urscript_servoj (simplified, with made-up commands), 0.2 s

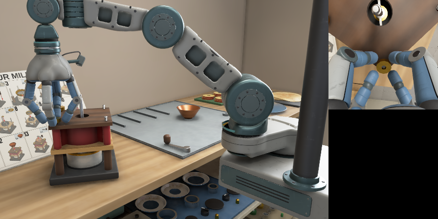R joints -76 36 42 47 -25 91 -79, 451 494 184, 1 -1 -100, -81 59 -1, 34, tips 0 -27 157, 27 0 158, 0 26 158, -26 0 158. Torso joints 583. Base. Camera -265 817 397, 68 -69 -26, -71 -70 0
servoj([-1.3288, 0.6313, 0.7394, 0.8124, -0.4324, 1.5897, -1.3780])
rq_move(202)
set_thumb([0.000, -0.027, 0.157])
set_index([0.027, 0.000, 0.158])
set_middle([0.000, 0.026, 0.158])
set_ring([-0.026, 0.000, 0.158])
set_torso([0.583])
set_base([0.000, 0.000, 0.0000])

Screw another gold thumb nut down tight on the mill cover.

servoj([-1.2410, 0.5482, 0.7246, 0.8444, -0.6374, 1.5698, -1.7011])
rq_move(201)
set_thumb([0.000, -0.026, 0.158])
set_torso([0.584])
set_base([0.000, 0.000, -0.0003])
